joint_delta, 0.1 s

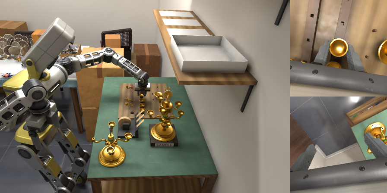R joints 156 73 -115 118 -54 115 -131, 280 -319 348, 0 0 -100, 0 100 0, 110. L joints 92 55 -111 75 -102 85 128, 482 457 51, -10 36 -93, 97 26 0, 38. Torso joints 428. Base. Camera 735 -818 966, -14 80 -58, 98 21 5

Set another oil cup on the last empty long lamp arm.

R497506498508495496501500 L536511505539504537504463 T505 B500500500
